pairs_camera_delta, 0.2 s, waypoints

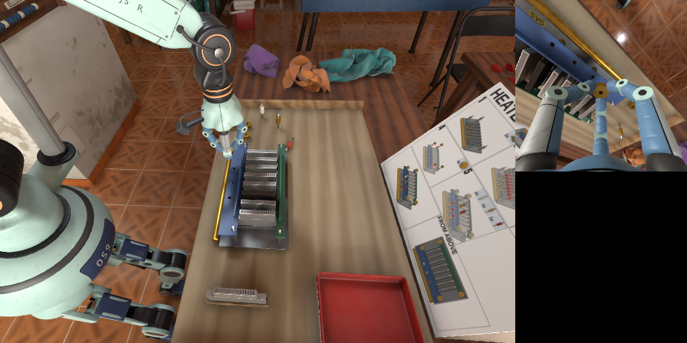R -72 -55 617, 4 64 76, -15 -75 64, 18, tips 0 -17 146, 15 9 146, -15 8 146. Base. Camera 566, -3 -63 -77

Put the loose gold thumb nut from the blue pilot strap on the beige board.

position x=-6 y=-46 z=+39 rotation rx=+0.6 ry=+3.0 rz=+3.3 grip=-15 thumb thumb_x=+0 thumb_y=+11 thumb_z=-5 index index_x=-12 index_y=-8 index_z=-7 middle middle_x=+13 middle_y=-9 middle_z=-7 | base forward=+0 left=+0 turn_left=+0.0
